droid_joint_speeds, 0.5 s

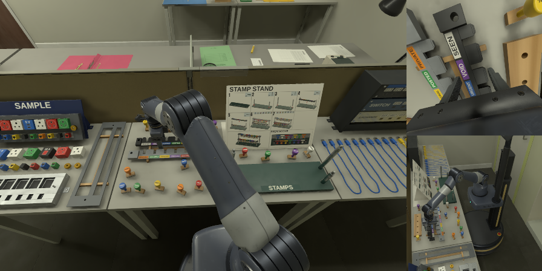R joints -32 67 50 0 63 123, 577 325 19, 0 0 -100, 100 -1 0, 64. Torso joints 416. Head -3 50. Camera 19 151 717, 64 -3 -77, -5 -100 0

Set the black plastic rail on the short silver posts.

[0.00, 0.01, -0.01, 0.00, 0.01, 0.00, 0.78, 0.000, 0.00, 0.00]
